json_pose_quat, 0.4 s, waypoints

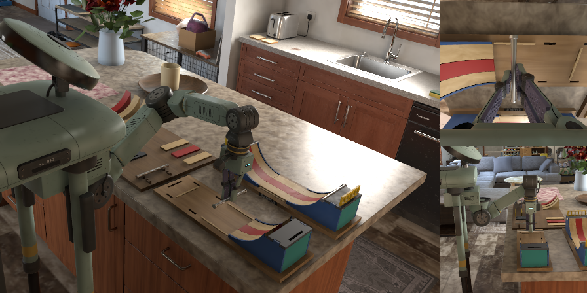R 488 -324 111, -1 1 -100, 10 100 1, 9. Base. Camera -447 -928 837, 73 51 -46, 62 -78 10
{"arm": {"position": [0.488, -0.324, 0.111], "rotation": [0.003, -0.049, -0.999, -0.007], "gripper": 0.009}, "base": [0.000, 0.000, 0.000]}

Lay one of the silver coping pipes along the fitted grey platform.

{"arm": {"position": [0.481, -0.448, 0.131], "rotation": [-0.002, -0.049, -0.999, 0.002], "gripper": 0.000}}
